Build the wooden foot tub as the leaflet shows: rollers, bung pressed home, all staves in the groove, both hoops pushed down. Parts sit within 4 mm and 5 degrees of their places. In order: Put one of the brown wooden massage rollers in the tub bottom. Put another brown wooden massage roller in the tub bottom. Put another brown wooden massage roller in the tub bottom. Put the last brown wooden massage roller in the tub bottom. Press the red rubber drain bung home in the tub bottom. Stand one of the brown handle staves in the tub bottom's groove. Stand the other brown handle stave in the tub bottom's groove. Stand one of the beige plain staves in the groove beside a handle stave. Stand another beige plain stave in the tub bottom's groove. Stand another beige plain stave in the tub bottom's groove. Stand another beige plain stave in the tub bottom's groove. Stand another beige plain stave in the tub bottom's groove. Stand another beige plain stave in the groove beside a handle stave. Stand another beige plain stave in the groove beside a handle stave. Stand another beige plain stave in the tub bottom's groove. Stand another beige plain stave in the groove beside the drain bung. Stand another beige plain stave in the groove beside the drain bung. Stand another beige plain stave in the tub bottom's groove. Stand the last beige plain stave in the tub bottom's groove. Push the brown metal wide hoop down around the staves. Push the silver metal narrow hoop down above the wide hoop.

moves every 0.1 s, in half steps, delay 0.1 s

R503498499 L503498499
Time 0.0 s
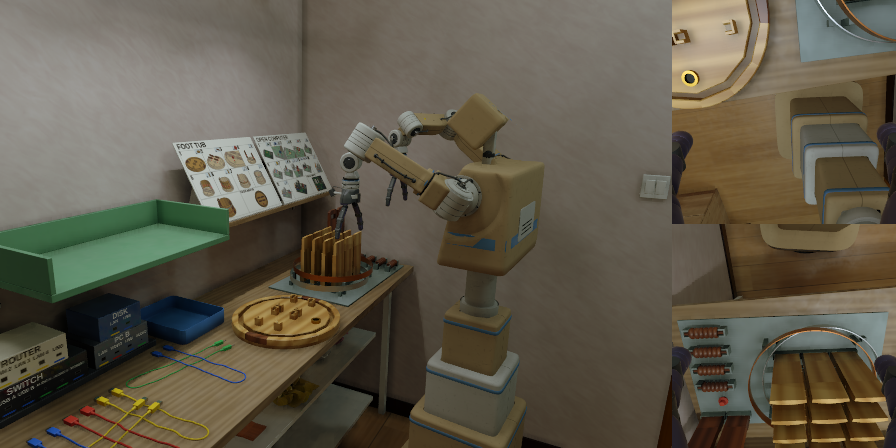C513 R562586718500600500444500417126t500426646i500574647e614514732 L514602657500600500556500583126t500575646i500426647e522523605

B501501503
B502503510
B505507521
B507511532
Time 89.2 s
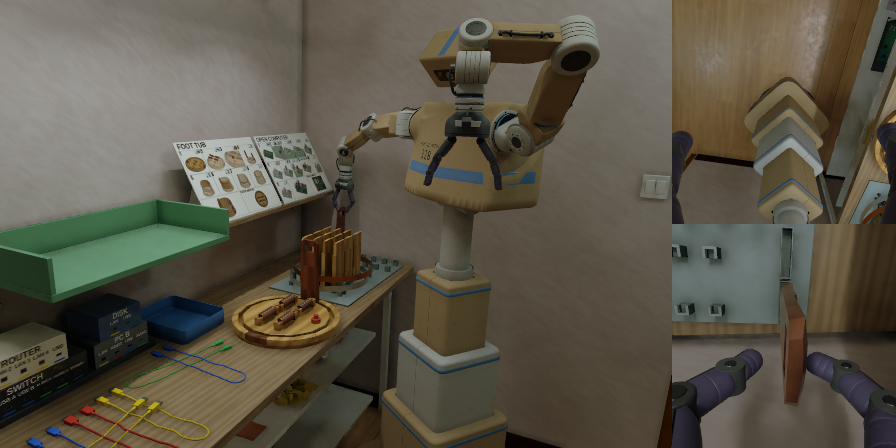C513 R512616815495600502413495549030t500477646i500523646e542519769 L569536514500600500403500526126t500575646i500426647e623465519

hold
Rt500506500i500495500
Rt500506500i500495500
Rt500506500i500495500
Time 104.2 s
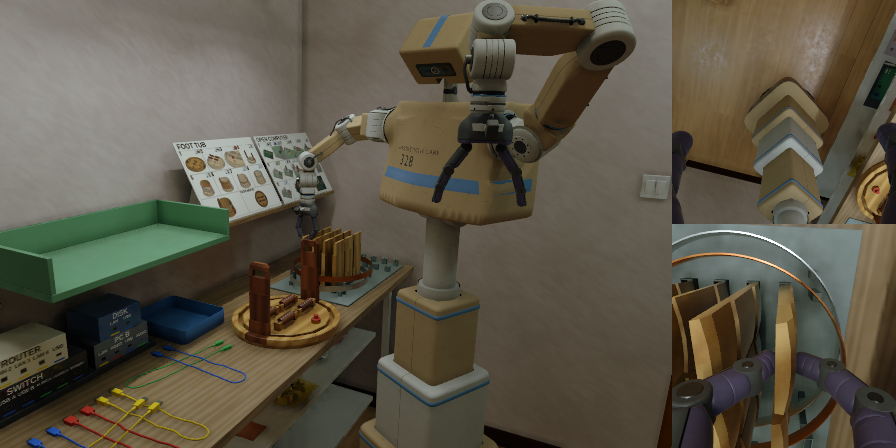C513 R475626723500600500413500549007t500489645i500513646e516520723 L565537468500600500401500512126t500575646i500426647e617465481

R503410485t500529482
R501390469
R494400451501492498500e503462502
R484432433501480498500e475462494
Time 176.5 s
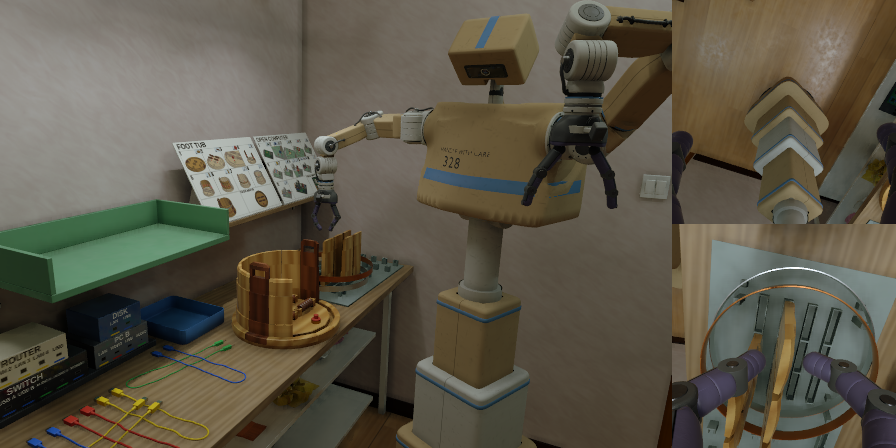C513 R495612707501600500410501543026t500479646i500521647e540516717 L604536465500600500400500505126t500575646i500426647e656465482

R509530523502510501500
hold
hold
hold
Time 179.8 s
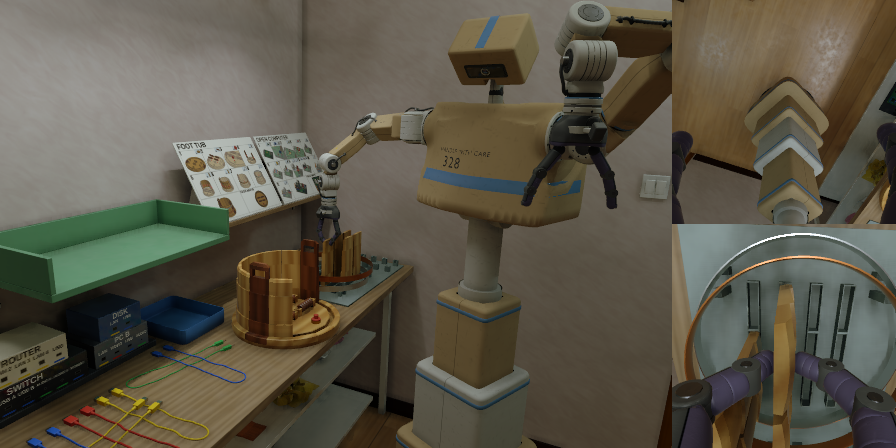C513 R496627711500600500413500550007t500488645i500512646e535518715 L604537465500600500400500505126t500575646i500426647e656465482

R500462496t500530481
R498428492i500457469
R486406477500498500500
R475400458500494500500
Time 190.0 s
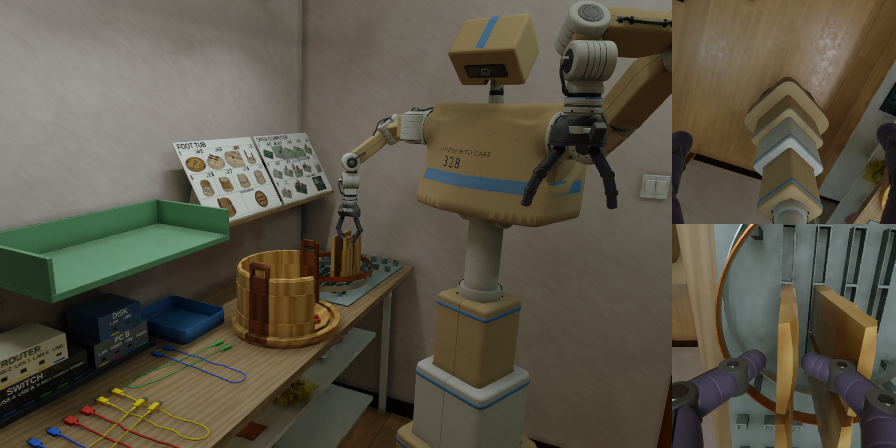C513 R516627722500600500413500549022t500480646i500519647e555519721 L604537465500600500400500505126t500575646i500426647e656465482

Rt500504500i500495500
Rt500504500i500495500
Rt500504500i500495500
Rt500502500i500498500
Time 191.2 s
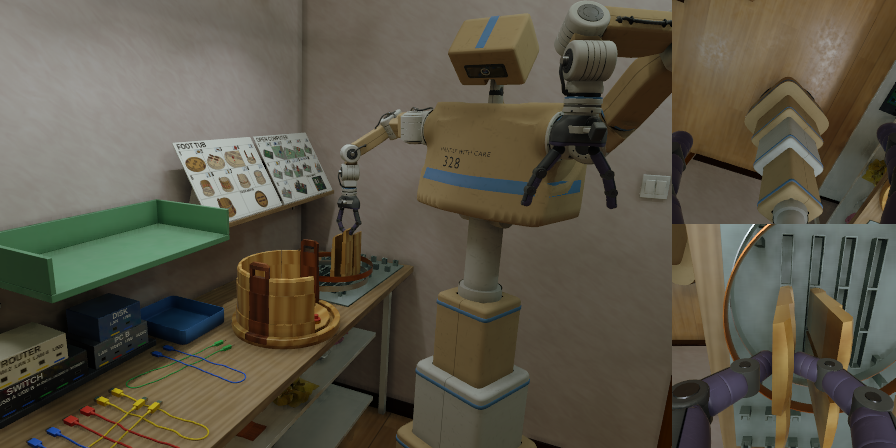C513 R514615717500600500413499549007t500488645i500511646e557513721 L605537465500600500400500505126t500575646i500426647e656465482

R451440409500466500500e453492491
R445454393500444500500e432496487
R451474388500428500500e419498481
R466488383498420499500e416508475
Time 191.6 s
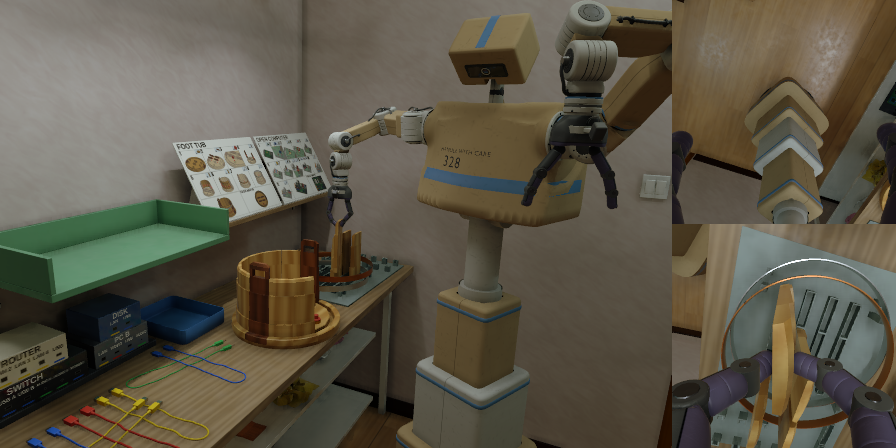C513 R504606700499600501402499522007t500488645i500511646e550511720 L604537465500600500400500505126t500575646i500426647e656465482

R480494380498418499500
R489498379499416502500
R500502381499416502500
R502506385500416500500
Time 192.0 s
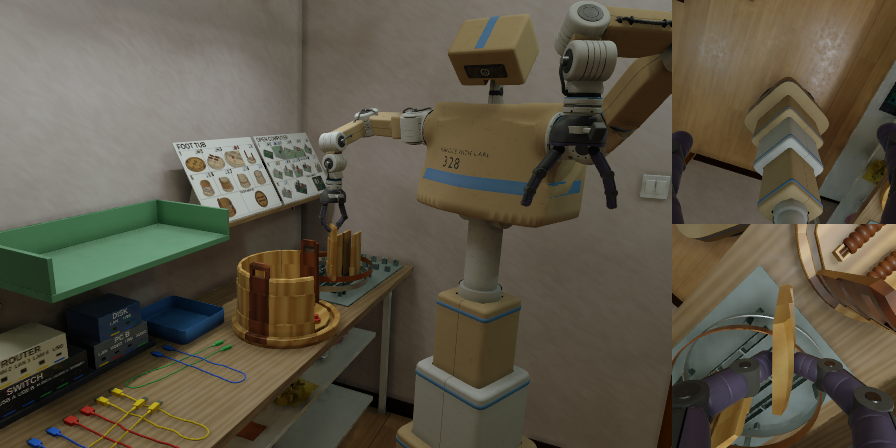C513 R500606675499600500407499463007t500488645i500511646e532513714 L604537465500600500400500505126t500575646i500426647e656465482

R502506390498416499500
R498506399498418499500
R497504405497418501500
R495504411497418501500
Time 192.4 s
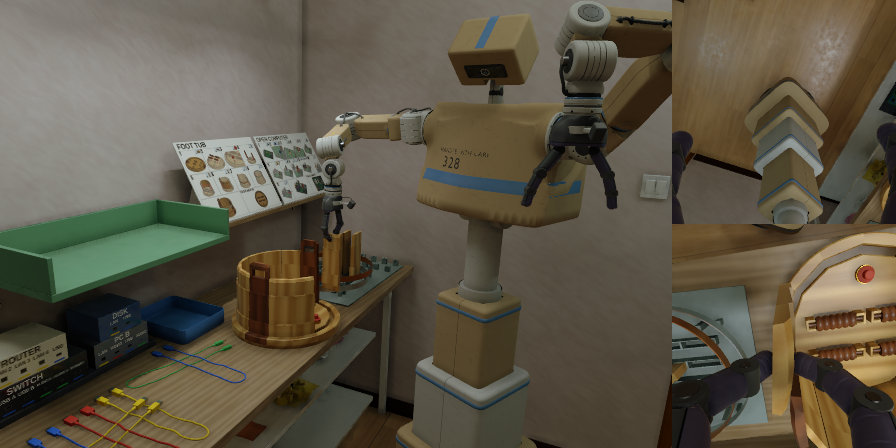C513 R499608650499600499451499413007t500488645i500511646e511517698 L604537465500600500400500505126t500575646i500426647e656465482

R494504417499418502500e443508426
R491504421500418500500
R488502426500416500500
R489504429498416499500
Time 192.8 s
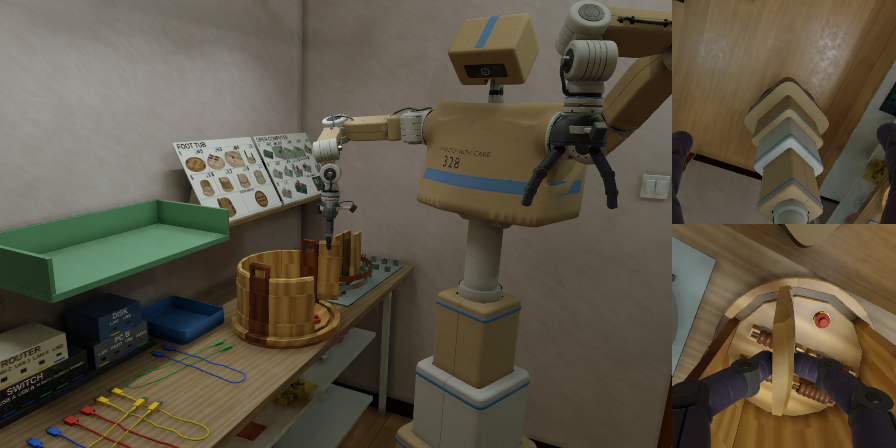C513 R497609633500600499510499400007t500488645i500511646e500519682 L604537465500600500400500505126t500575646i500426647e656465482

R487504432497418501500
R488506430497418501500
R489512429499422502500e475506420
R491524428499436502500e479508418
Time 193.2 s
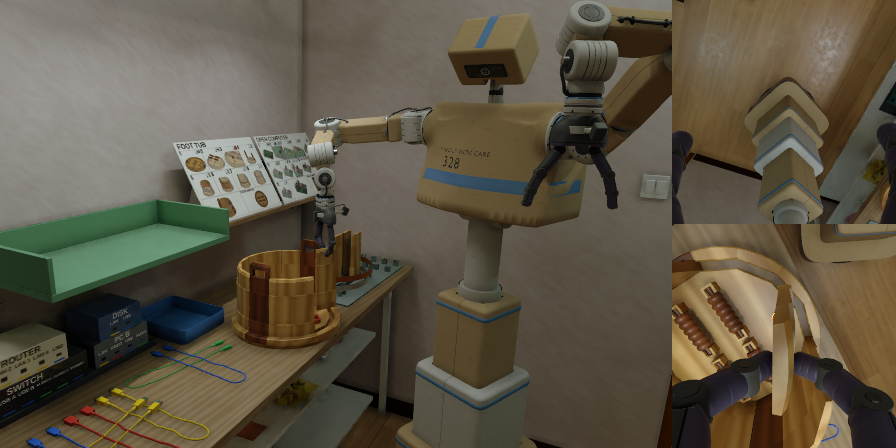C513 R494612618502600498563498423007t500488645i500511646e495521668 L605537465500600500400500505126t500575646i500426647e656465482

R495536433500460500500
R498532451500480500500
R500514478
R502502497
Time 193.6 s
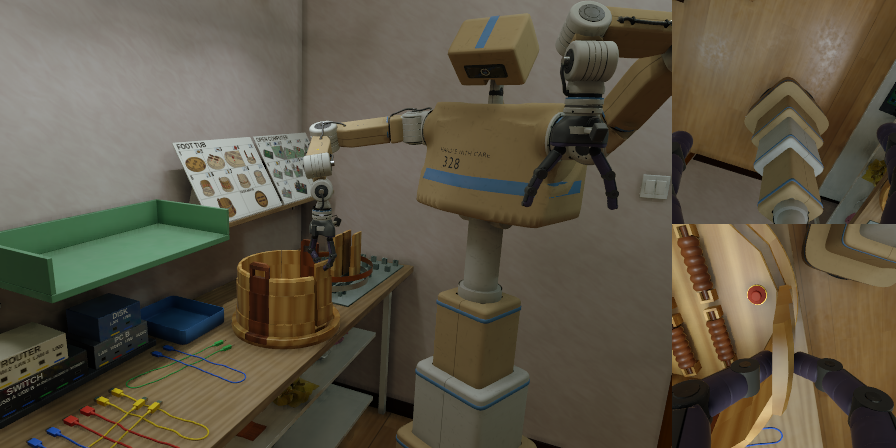C513 R493618608502600499577498436007t500488645i500511646e493524656 L604537465500600500400500505126t500575646i500426647e656465482

hold
hold
hold
hold
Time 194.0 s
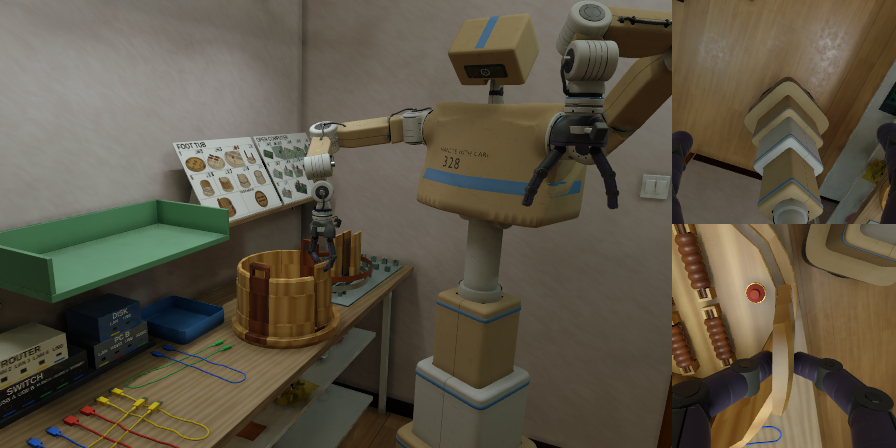C513 R493618608502600499577498436007t500488645i500511646e493524656 L605537465500600500400500505126t500575646i500426647e656465482

R501496503
hold
R501496503
hold
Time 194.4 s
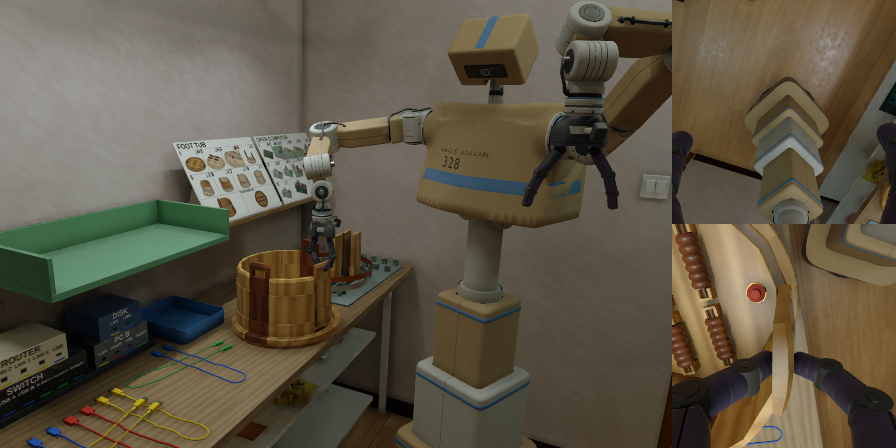C513 R492618608502600499577498436007t500488645i500511646e493524657 L605537465500600500400500505126t500575646i500426647e656465482

hold
R502498501501502503500
R502500501502504504500
R501504498
R498508496
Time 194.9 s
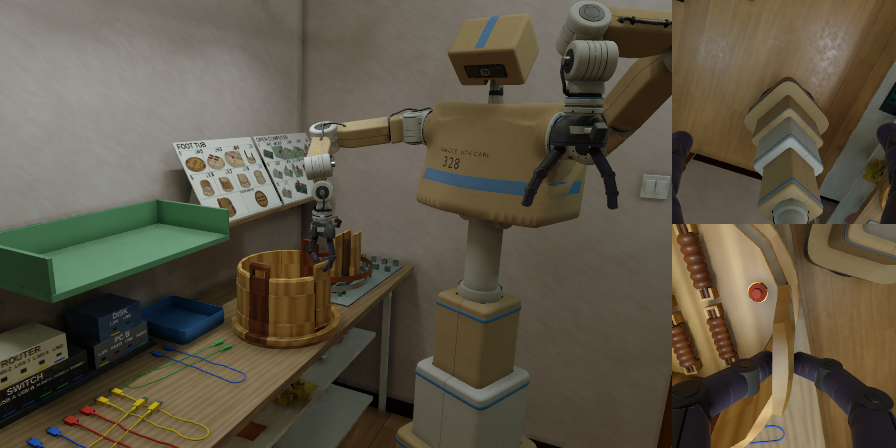C513 R492618608500600500576499435007t500488645i500511646e493524655 L605537465500600500400500505126t500575646i500426647e656465482

R499512497
R500516500
R502522501
R502524501
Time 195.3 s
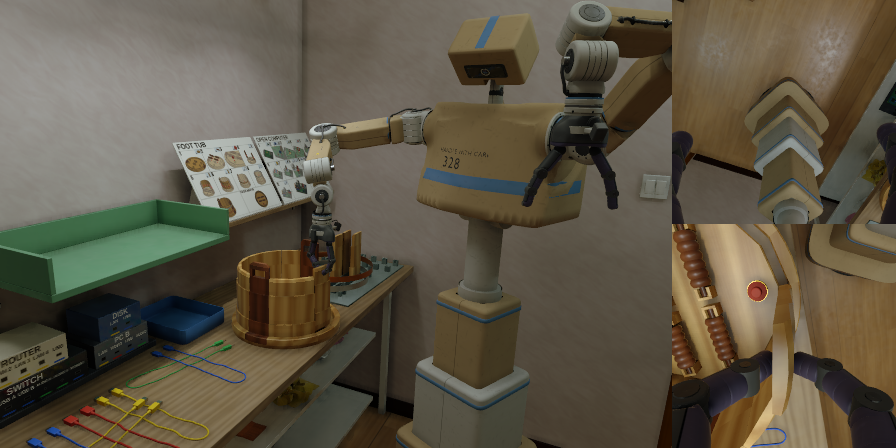C513 R492622607500600500576500435007t500488645i500511646e493527654 L605537465500600500400500505126t500575646i500426647e656465482

R500520500
R501512503
R502504501
hold
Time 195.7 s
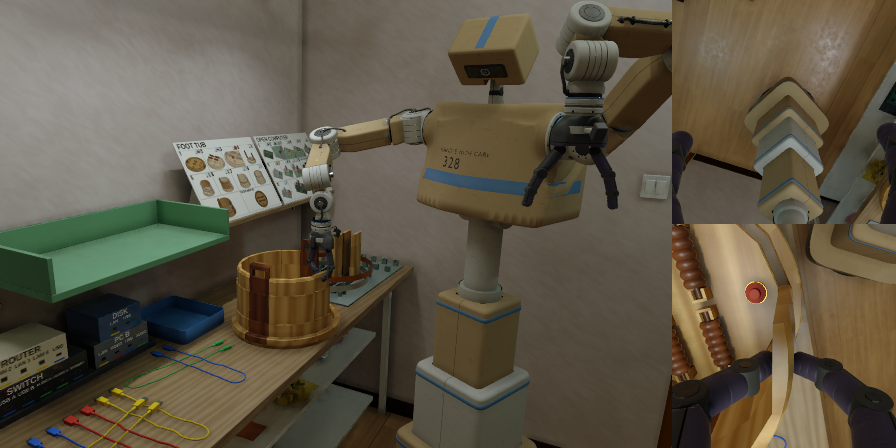C513 R492626607501600500576499435007t500488645i500511646e494528653 L605537465500600500400500505126t500575646i500426647e656465482

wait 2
Rt500516493i500476488
R501498503t500499500i500499500
Rt500498500i500502500
R502490501t500496500i500504500
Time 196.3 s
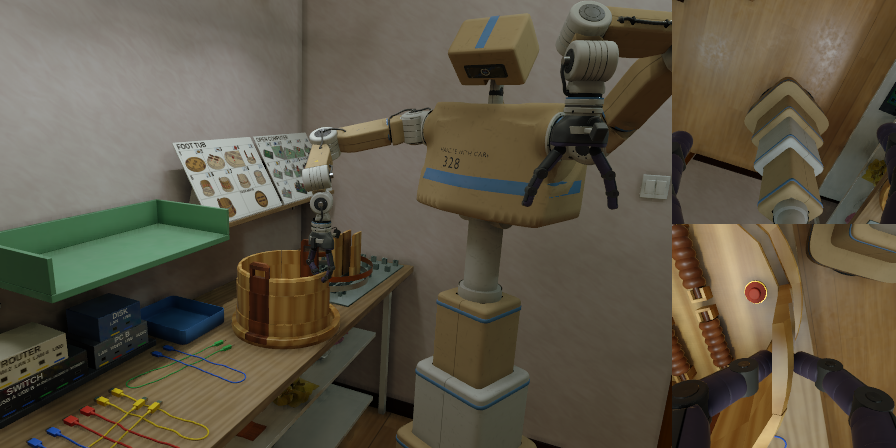C513 R491626607500600500576500435011t500485645i500513646e494529653 L605537465500600500400500505126t500575646i500426647e656465482

R502464501t500494500i500507500
R501438506500502500500t500493500i500508500
R503440525500516500500t500497500i500505500
R506458549502532501500
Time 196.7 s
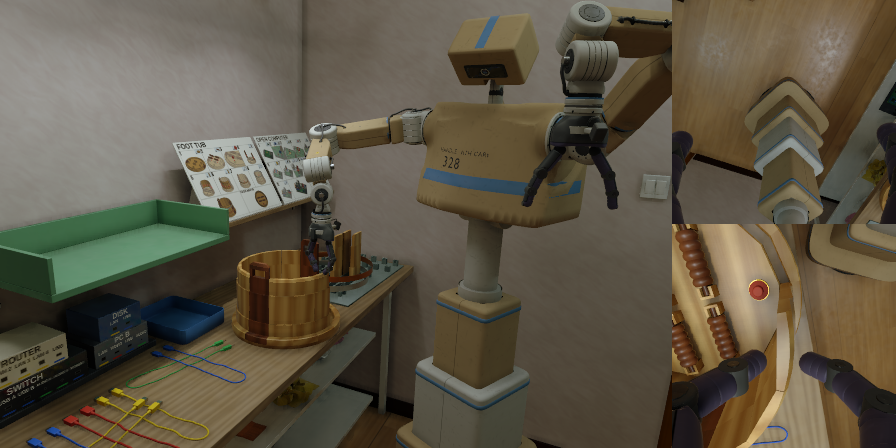C513 R491618608500600499575500433024t500479645i500520646e493525655 L605537465500600500400500505126t500575646i500426647e656465482

R508470581503554502500t500500501
R509472605503572502500e518472587
R510476618503580499500e528472597
R512478622503586499500e540480601
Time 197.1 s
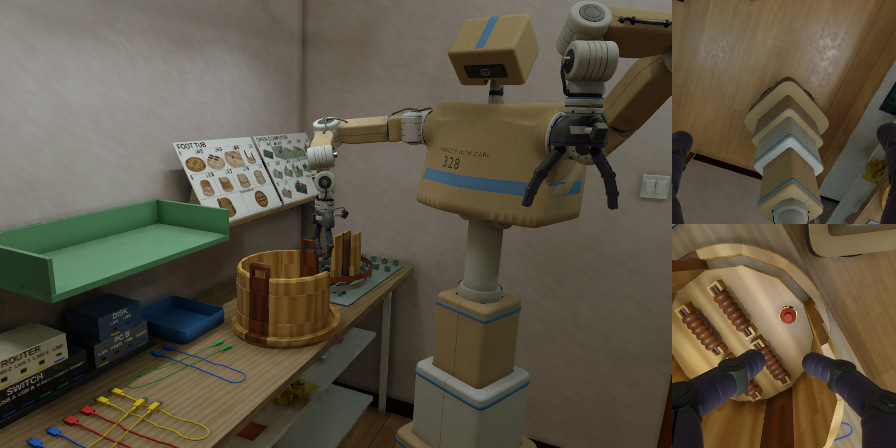C513 R493612625498600501541502409025t500478646i500521646e495521670 L605537465500600500400500505126t500575646i500426647e656465482

R514484623503586499500e550484601
R513488620503584499500e561490598
R513490620503584499500
R514492623503584499500
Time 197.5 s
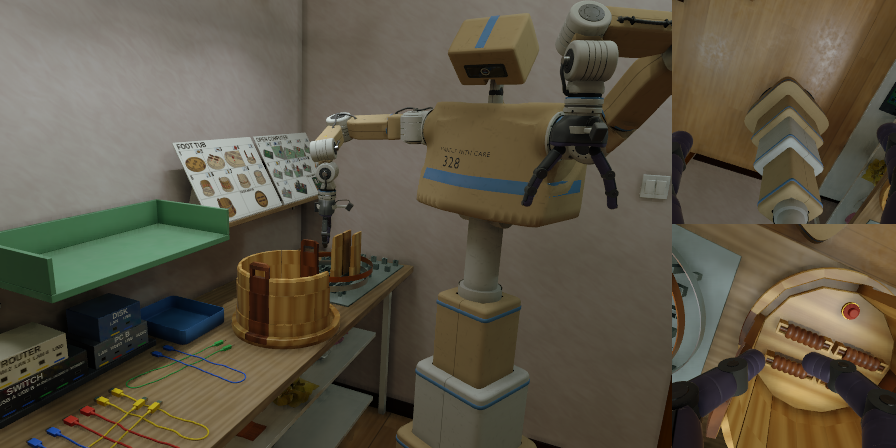C513 R495609654500600503473503404026t500478646i500521646e510517697 L605537465500600500400500505126t500575646i500426647e656465482

R516494624500586500500
R517496622500586500500
R515500621500584500500
R516500620500584500500
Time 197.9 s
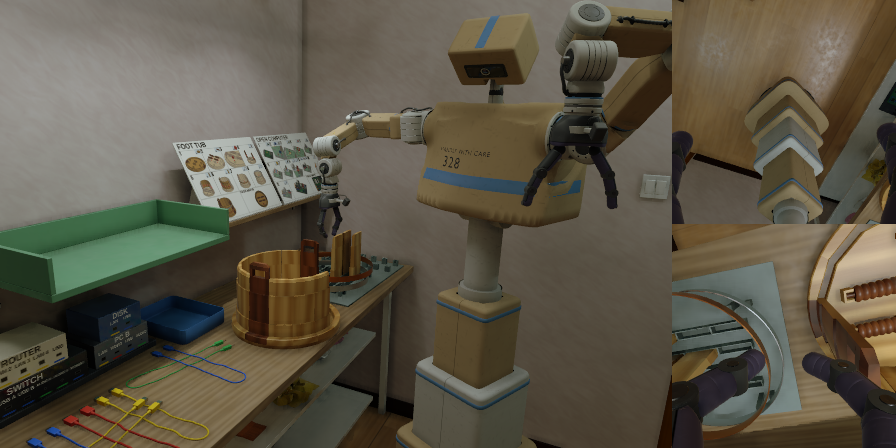C513 R498609679503600502422503438026t500478646i500521646e529514712 L605536465500600500400500505126t500575646i500426647e656465482

R517502618501584503500e576496537
R518504621501584503500e572498529
R519506619501582503500e562500526
R520508620501582503500e551502516
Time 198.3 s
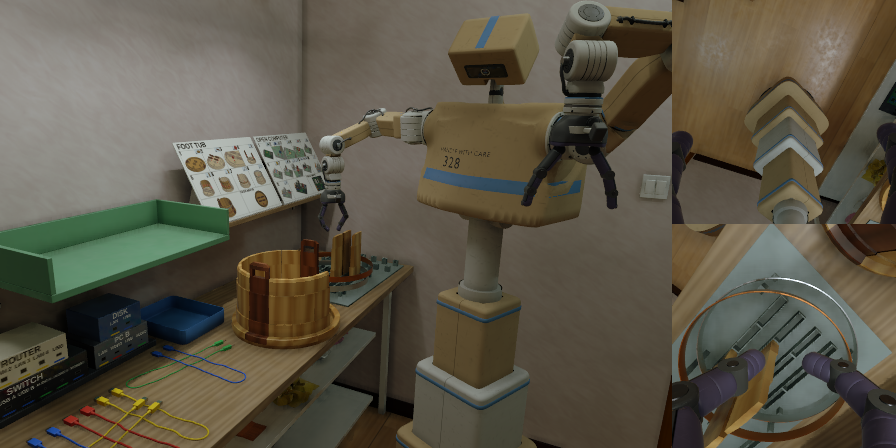C513 R501610705502600500400502494026t500478646i500521646e544513719 L604537465500600500400500505126t500575646i500426647e656465482

R520510613501580503500e538508510
R520514603502574504500
R515526574502552504500
R509538546503532502500
